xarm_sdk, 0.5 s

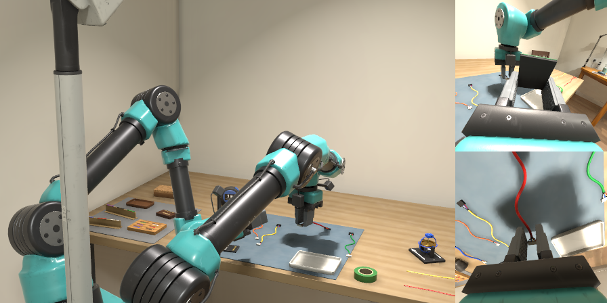R 781 -4 77, 1 1 -100, -2 -100 -1, 19. L 565 6 153, 88 -42 22, -43 -90 -1, 44. Camera -665 -972 739, 72 64 -25, 67 -74 1
right.set_servo_cartesian([780.7, -4.4, 76.5, -179.5, -0.8, -1.1])
right.set_gripper_position(169)
left.set_servo_cartesian([564.8, 5.8, 153.5, -1.7, -77.0, 156.4])
left.set_gripper_position(395)

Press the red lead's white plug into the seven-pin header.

right.set_servo_cartesian([707.3, -24.1, 164.6, -180.1, -10.0, -13.9])
right.set_gripper_position(0)
left.set_gripper_position(305)
